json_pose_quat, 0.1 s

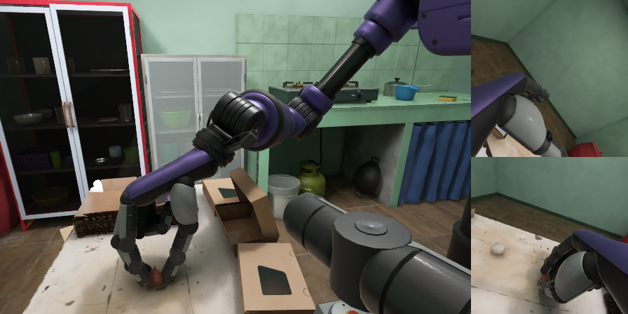R 830 -3 32, 10 31 -94, 99 -10 8, 17, tips 27 59 217, 41 101 219, 11 104 219, -17 70 111, -37 69 100. L 789 397 311, 51 -86 -2, -85 -51 13, 168, tips 26 18 216, 37 -182 218, 7 -183 219, -22 -184 213, -49 -181 180. Camera 774 463 405, -20 -93 -32, -98 21 0
{"right": {"position": [0.830, -0.003, 0.032], "rotation": [0.080, -0.728, -0.665, -0.145], "gripper": 0.017, "thumb": [0.027, 0.059, 0.217], "index": [0.041, 0.101, 0.219], "middle": [0.011, 0.104, 0.219], "ring": [-0.017, 0.070, 0.111], "little": [-0.037, 0.069, 0.100]}, "left": {"position": [0.789, 0.397, 0.311], "rotation": [0.385, 0.642, -0.312, 0.585], "gripper": 0.168, "thumb": [0.026, 0.018, 0.216], "index": [0.037, -0.182, 0.218], "middle": [0.007, -0.183, 0.219], "ring": [-0.022, -0.184, 0.213], "little": [-0.049, -0.181, 0.180]}}

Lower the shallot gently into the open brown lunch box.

{"right": {"position": [0.829, -0.003, 0.033], "gripper": 0.001, "thumb": [0.027, 0.066, 0.216], "index": [0.041, 0.098, 0.218], "middle": [0.011, 0.100, 0.218], "ring": [-0.018, 0.070, 0.106], "little": [-0.036, 0.070, 0.096]}}
